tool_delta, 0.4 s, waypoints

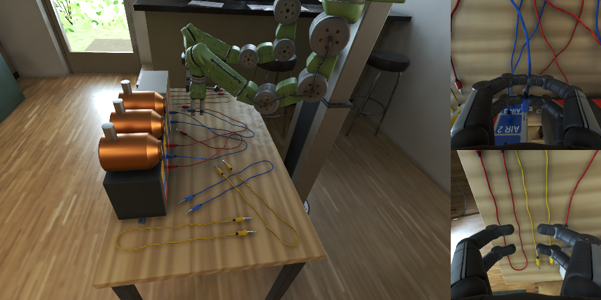R -147 575 1219, 1 100 0, 5 0 -100, 33, tips 18 -24 131, 18 25 130, -18 24 131, -18 -25 131. L -91 560 882, -4 100 0, 8 1 -100, 0, tips 18 8 129, 18 -4 130, -18 -11 129, -18 11 129. Base. Camera 672, 4 66 75, 100 -6 0

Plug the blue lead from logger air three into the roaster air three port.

R500500500500500500501t500500500i500500500m500500500r500499500 L486624532499501492500t500480484i500530473m500529477r500471476 B500500500
